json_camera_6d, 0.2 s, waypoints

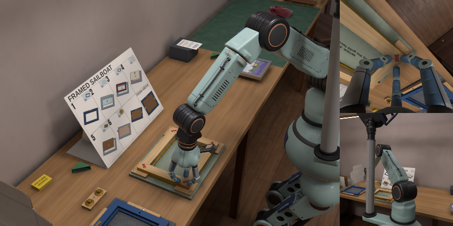R 49 218 1348, -3 79 61, -28 58 -77, 24, tips 0 -20 147, 18 10 147, -17 10 147. Base. Camera 1021, 0 -81 -59
{"arm": {"position": [0.049, 0.218, 1.348], "rotation": [0.960, 0.192, -0.202, -0.277, 0.577, -0.768], "gripper": 0.024, "thumb": [0.000, -0.020, 0.147], "index": [0.018, 0.010, 0.147], "middle": [-0.017, 0.010, 0.147]}, "base": [0.000, 0.000, 0.000]}

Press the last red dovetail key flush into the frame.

{"arm": {"position": [0.049, 0.211, 1.340], "rotation": [0.961, 0.184, -0.208, -0.277, 0.572, -0.772], "gripper": 0.025, "thumb": [0.000, -0.020, 0.147], "index": [0.018, 0.010, 0.147], "middle": [-0.018, 0.010, 0.147]}, "base": [0.000, 0.000, 0.000]}
